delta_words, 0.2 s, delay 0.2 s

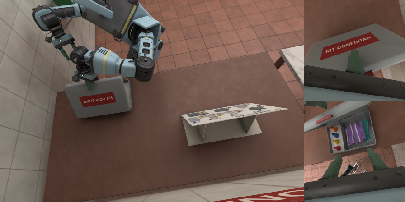R -559 718 668, 25 84 -48, -97 22 -12, 66. L -435 760 463, -14 94 -32, -91 0 40, 0. Base. Camera 1816, -10 90 43, 99 11 0

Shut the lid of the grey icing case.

R right 0 L left 8 down 50 away 72 tipaway 0 open 1 B500500500
